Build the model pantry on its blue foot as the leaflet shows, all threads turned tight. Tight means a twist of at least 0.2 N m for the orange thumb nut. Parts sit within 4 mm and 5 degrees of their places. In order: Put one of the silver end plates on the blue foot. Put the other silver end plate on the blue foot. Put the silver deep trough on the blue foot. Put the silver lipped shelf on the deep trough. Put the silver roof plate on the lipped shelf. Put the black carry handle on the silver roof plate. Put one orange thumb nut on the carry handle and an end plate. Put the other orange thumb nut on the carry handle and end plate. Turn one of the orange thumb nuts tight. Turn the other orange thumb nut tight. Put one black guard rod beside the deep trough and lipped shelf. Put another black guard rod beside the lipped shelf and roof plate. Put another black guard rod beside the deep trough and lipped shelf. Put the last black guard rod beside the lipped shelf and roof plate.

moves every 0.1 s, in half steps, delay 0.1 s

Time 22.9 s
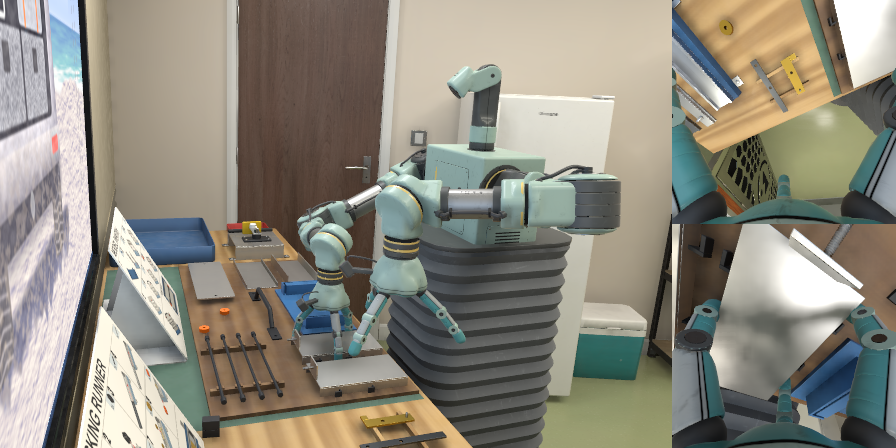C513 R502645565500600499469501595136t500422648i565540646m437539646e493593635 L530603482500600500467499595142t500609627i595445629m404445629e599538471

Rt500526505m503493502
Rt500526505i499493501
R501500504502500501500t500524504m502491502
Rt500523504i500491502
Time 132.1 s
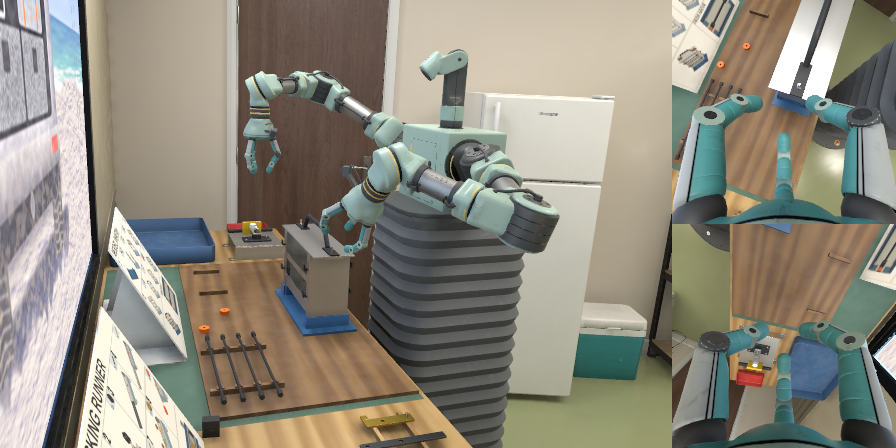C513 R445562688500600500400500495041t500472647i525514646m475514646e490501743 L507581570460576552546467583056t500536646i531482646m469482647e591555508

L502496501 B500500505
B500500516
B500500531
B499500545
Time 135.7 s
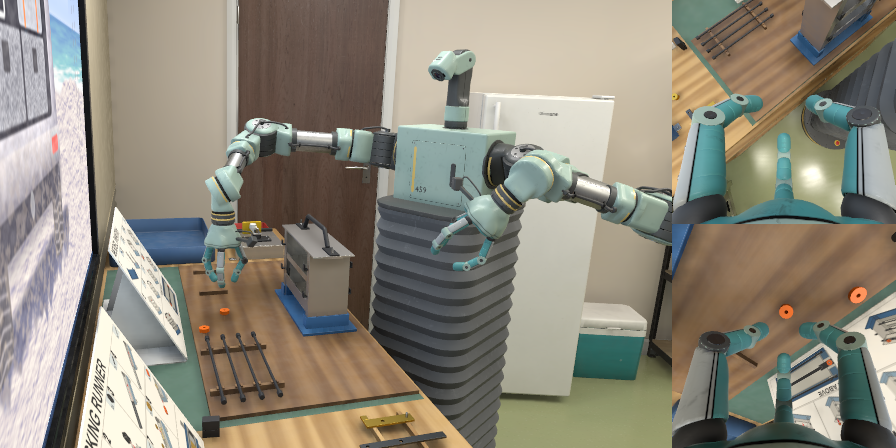C513 R433626609500600501416501446041t500472647i524514646m475514646e448538672 L561580542439575524497467595056t500536646i531482646m469482647e665555531

hold
hold
hold
R504518499
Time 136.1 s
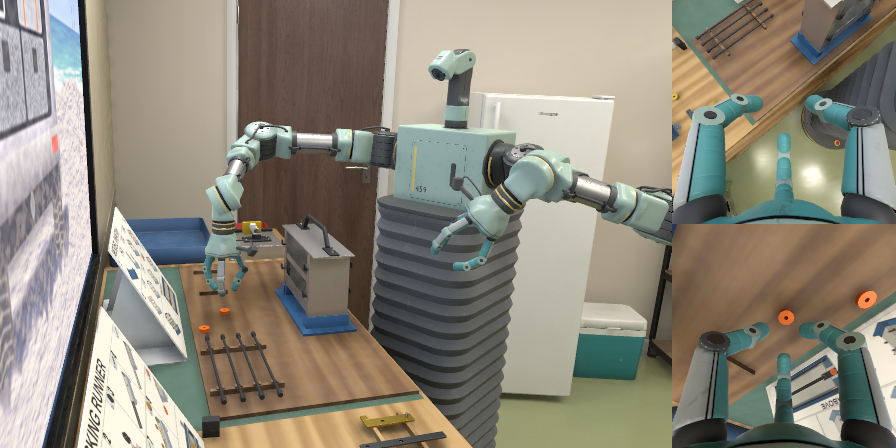C513 R433630609500600500416500446041t500472647i524514646m475514646e448540671 L562580542439575524497467595056t500536646i531482646m469482647e665555531

R505540497
R505560495
R505566495
R503560497498500500500
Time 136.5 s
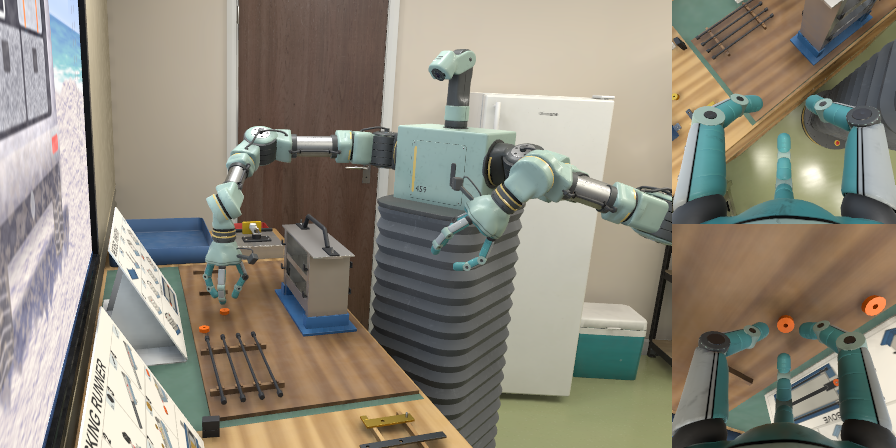C513 R433636609500600500416500446041t500472647i524514646m475514646e449543669 L562580542439575524497467595056t500536646i531482646m469482647e665555531

R502550500
R500532502
hold
hold
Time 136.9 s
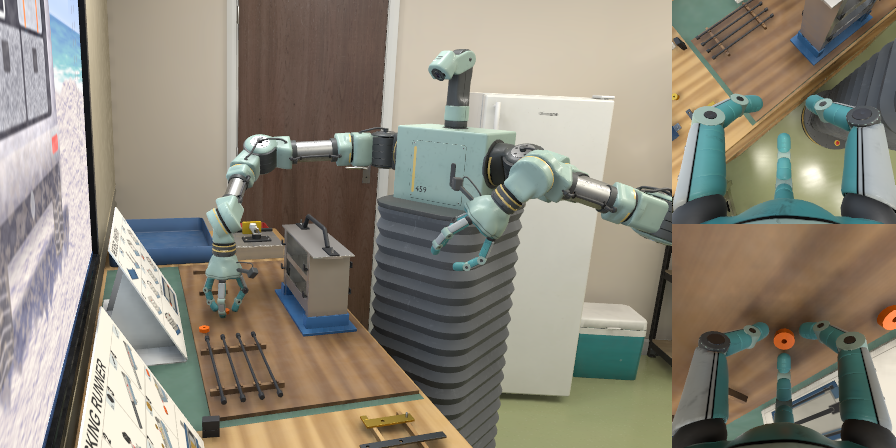C513 R433644608500600500416500446041t500472647i524514646m475514646e449549667 L561580542439575524497467594056t500536646i531482646m469482647e665555531

hold
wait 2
Rt500505500i496498500m504498500
hold
Rt500505500i496498500
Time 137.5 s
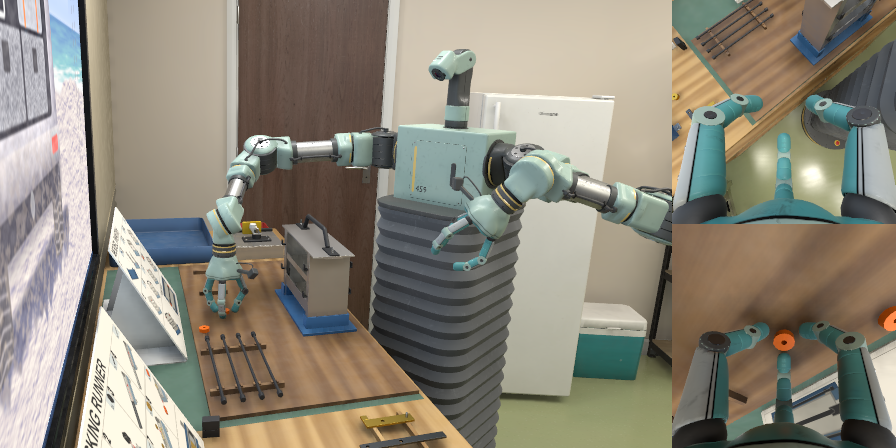C513 R433645608500600500416500446038t500473647i523514646m476514646e449549667 L562580542439575524497467595056t500536646i531482646m469482647e665555531

Rt500506500i496498500m504498500
Ri496498500m504498500
R500500502t500506500i496498500m504498500
Rt500506500i496497500m504497500
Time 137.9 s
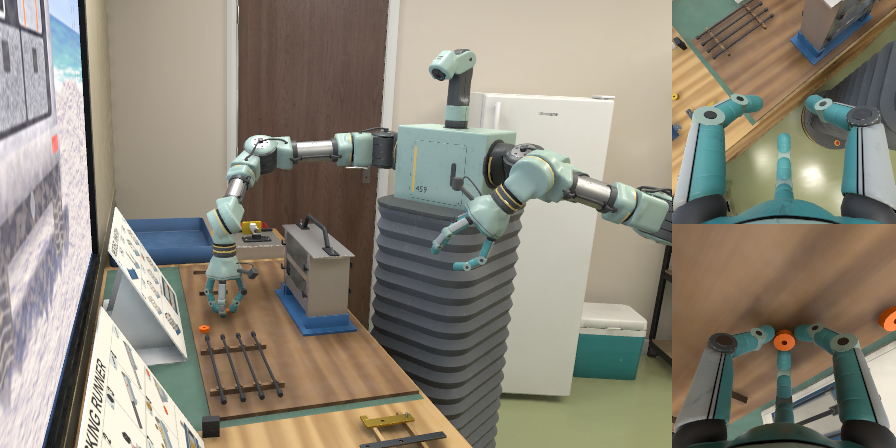C513 R433645608500600500416500446027t500479647i519511646m481511647e449549667 L562580542439575524497467594056t500536646i531482646m469482647e665555531

Rt500506500i496497500m504497500
Rt500506500i496497500m504497500
Rt500503499i498498499m503499499
Rt500506496i493496496m507496496
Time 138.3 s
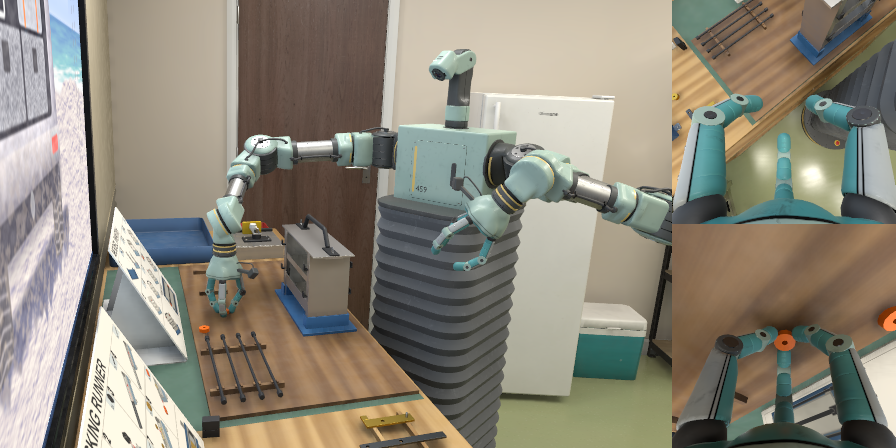C513 R434644608500600500416500446021t500483648i516510647m483510647e449549667 L562580542439575524497467595056t500536646i531482646m469482647e665555531

Rt500509495i489494494m511494494
Ri489493494
hold
hold
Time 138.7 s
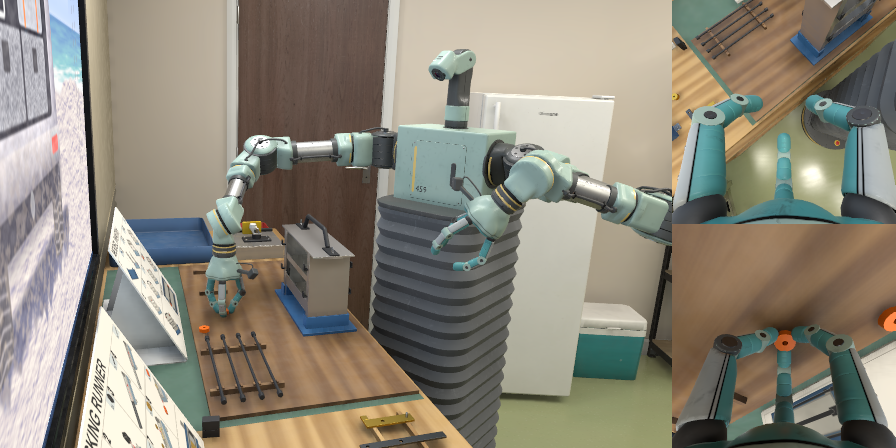C513 R433645608500600500416500446019t500484646i516509646m484509646e449549667 L562580542439575524497467594056t500536646i531482646m469482647e665555531

R500482502
R500464502
R500430502
R502406501
R503398503
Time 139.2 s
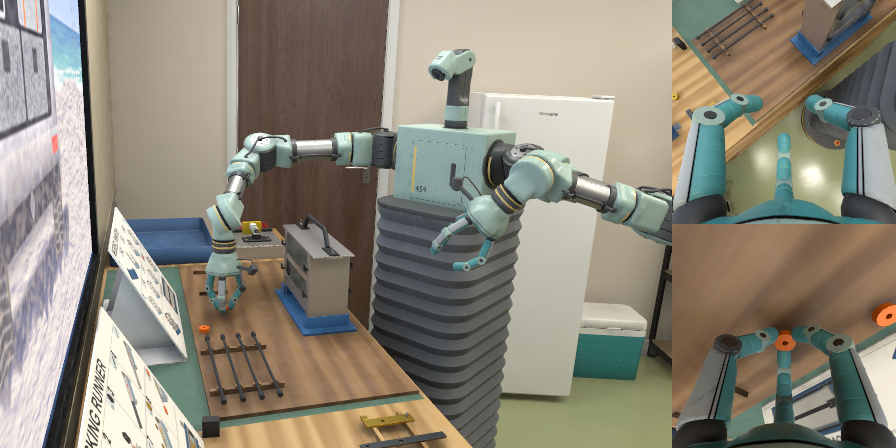C513 R433641608500600500416500446019t500484646i516509646m484509646e449547668 L561580542439575524497467594056t500536646i531482646m469482647e665555531

R503408503
R501438504
R500466502
hold
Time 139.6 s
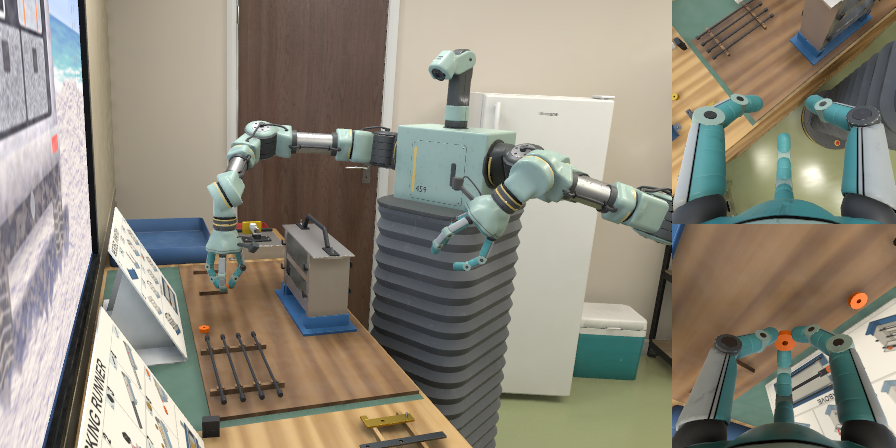C513 R433626608500600499416499446019t500484646i516509646m484509646e448538672 L562580542439575524497467595056t500536646i531482646m469482647e665555531

hold
hold
hold
R503466503500490500500 L500492473494510493500t500496500i496502500m504502500
